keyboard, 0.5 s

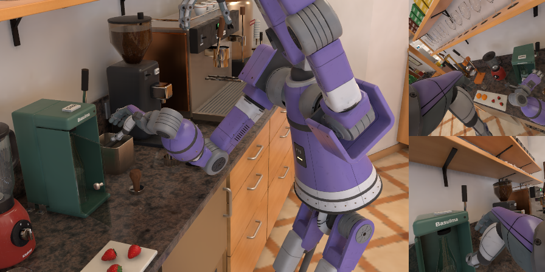R -288 526 1364, -79 59 18, -13 -44 89, 57, tips 15 11 124, 21 83 125, 4 84 125, -12 84 122. L -1 181 1171, 0 100 0, 91 0 40, 96, tips 15 12 123, 21 -106 124, 4 -106 125, -13 -107 122. Camera 793, -1 38 93, 100 3 0

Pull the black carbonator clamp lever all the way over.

R> d6 r64 w20 i12 q6 l15 x8 thumb 0 5 0 index 0 -4 0 middle 0 -3 0 ring 0 -2 0
